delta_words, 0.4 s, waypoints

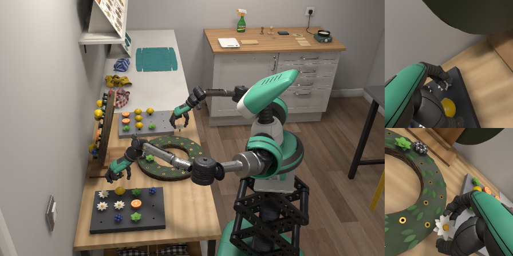R -44 1165 1764, -2 100 1, -99 -2 -15, 41, tips 15 18 124, 24 74 125, 6 74 125, -10 42 56, -22 42 51. L -312 1172 1318, 0 100 0, 98 0 22, 63, tips 15 -8 124, 24 -86 126, 6 -85 125, -10 -40 66, -21 -39 59. Base. Camera 1271, 1 56 83, 100 -2 0

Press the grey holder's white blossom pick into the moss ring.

R right 69 up 1 near 61 ccw 14 tipright 1 close 15t501512498i499494499m500494499r500500500l501499500 L left 62 down 5 near 116 tipaway 0 open 1t500500500i500500500m500500500r500500500l500500500 B500500500
